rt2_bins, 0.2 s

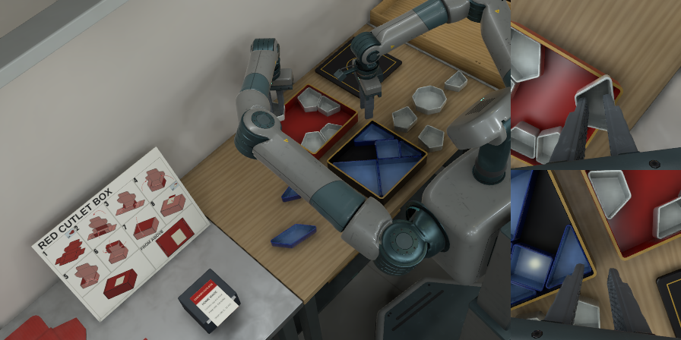R 566 -88 980, 1 0 -100, 93 -38 1, 33. L 750 122 980, 0 0 -100, 64 77 0, 22. Base. Camera -387 722 2419, 55 -23 -80, -56 -81 -15

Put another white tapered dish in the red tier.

0 110 92 123 128 130 78 188 133 105 126 129 127 74 204 128 128 128
